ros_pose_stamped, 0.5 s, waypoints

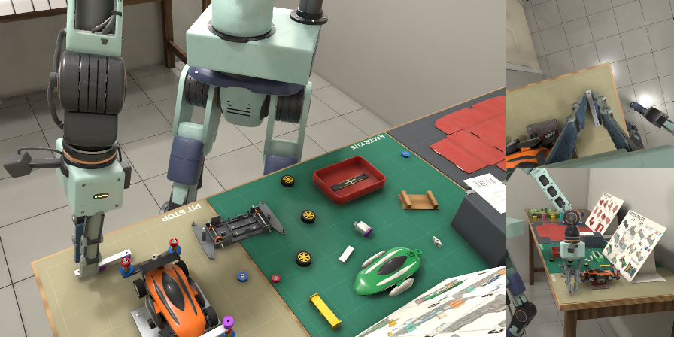R 585 -97 40, 14 -14 -98, -71 -70 0, 18. Base. Camera 951 201 576, -76 -12 -64, -21 97 6
pose: {position: {x: 0.5854, y: -0.0968, z: 0.0403}, orientation: {x: 0.918, y: -0.384, z: 0.092, w: 0.038}}
gripper: {position: 0.0179}
base: {forward: 0.0000, left: 0.0000, turn_left: 0.000}

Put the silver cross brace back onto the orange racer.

pose: {position: {x: 0.5854, y: -0.0968, z: 0.0323}, orientation: {x: 0.918, y: -0.383, z: 0.093, w: 0.038}}
base: {forward: -0.0005, left: 0.0000, turn_left: 0.000}
